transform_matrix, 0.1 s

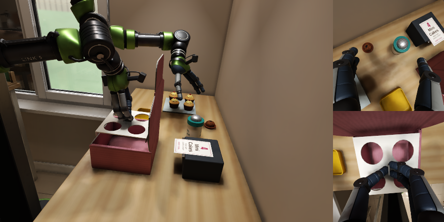R 451 68 142, 23 3 -97, 13 -99 0, 0, tips 0 -7 145, 12 9 146, -12 8 146. L 621 301 164, 52 -29 -80, -46 -89 3, 126, tips 0 75 145, 12 -74 147, -12 -74 147. Base. Camera 672 -443 418, -17 89 -42, 97 22 8
right matrix: 0.964 0.126 0.234 0.451 0.123 -0.992 0.029 0.068 0.235 0.000 -0.972 0.142; gripper: 0.000; thumb: 0.000 -0.007 0.145; index: 0.012 0.009 0.146; middle: -0.012 0.008 0.146
left matrix: 0.725 -0.455 0.516 0.621 -0.348 -0.890 -0.295 0.301 0.594 0.034 -0.804 0.164; gripper: 0.126; thumb: 0.000 0.075 0.145; index: 0.012 -0.074 0.147; middle: -0.012 -0.074 0.147
base: 0.000 0.000 0.000

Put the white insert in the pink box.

right matrix: 0.960 0.143 0.241 0.455 0.150 -0.989 -0.008 0.069 0.237 0.044 -0.970 0.116; thumb: 0.000 0.001 0.142; index: 0.012 0.003 0.144; middle: -0.012 0.001 0.143
left matrix: 0.726 -0.455 0.516 0.621 -0.349 -0.890 -0.294 0.302 0.593 0.034 -0.804 0.164
